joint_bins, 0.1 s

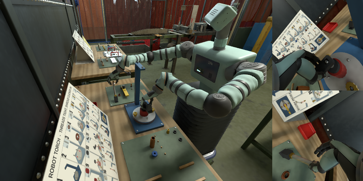R joints 67 48 -42 80 66 -93 59, 667 -275 146, 0 -26 -97, 100 2 0, 30, tips 13 18 104, 20 60 105, 5 61 105. L joints 84 39 -75 107 76 -104 124, 522 32 123, 1 -1 -100, -100 -6 -1, 25, tips 13 -21 104, 20 -58 105, 5 -58 105. Torso joints 210. Base. Camera 781 569 624, -28 -79 -55, -95 32 1

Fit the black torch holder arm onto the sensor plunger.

128 128 128 128 128 128 128 95 128 128 128 128 128 128 128 128 128 128 128 128 128 127 130 125 32 128 128 128 128 128 128 128 128 128 128 128 128 128
